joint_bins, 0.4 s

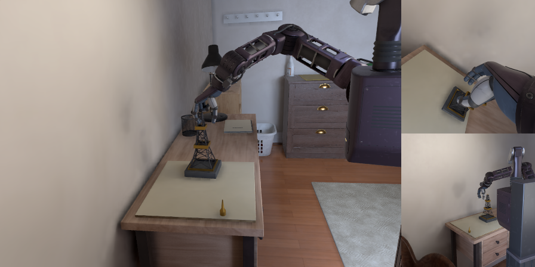R joints 121 29 -115 103 -100 59 -109, 558 -24 245, -3 -1 -100, 99 15 -3, 36, tips 13 15 105, 20 63 105, 6 63 105, -8 34 55, -18 33 50. Torso joints 614. Base. Camera 176 865 529, 39 -86 -32, -92 -40 -5

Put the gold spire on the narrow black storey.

109 91 125 151 86 139 204 113 128 128 128 128 128 128 128 128 128 128 128 128 128 128 128 128 128 128 128
